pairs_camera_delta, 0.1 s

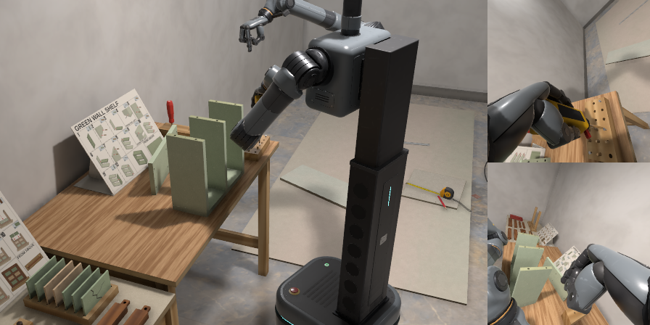R 23 -452 2114, -14 98 17, -88 -4 -48, 0, tips 24 44 81, 24 48 124, 6 44 75, -13 41 67. L 74 -213 2234, -23 86 45, 18 49 -85, 35, tips 17 -21 123, 26 -72 124, 6 -73 124, -14 -67 121. Base. Camera 1092, -1 -88 -48

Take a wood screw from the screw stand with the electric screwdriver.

R: position x=-1 y=+0 z=+1 rotation rx=+0.0 ry=+0.0 rz=+0.0 thumb thumb_x=-1 thumb_y=+0 thumb_z=+0 index index_x=+0 index_y=-1 index_z=+0 middle middle_x=+0 middle_y=+0 middle_z=+1 ring ring_x=+0 ring_y=-1 ring_z=+0 | L: position x=-1 y=+6 z=+2 rotation rx=-0.5 ry=+0.0 rz=-0.2 grip=-15 thumb thumb_x=+8 thumb_y=-55 thumb_z=-31 index index_x=-3 index_y=+35 index_z=-14 middle middle_x=+0 middle_y=+20 middle_z=-7 ring ring_x=+1 ring_y=+8 ring_z=-2 | base forward=+0 left=+0 turn_left=+0.0
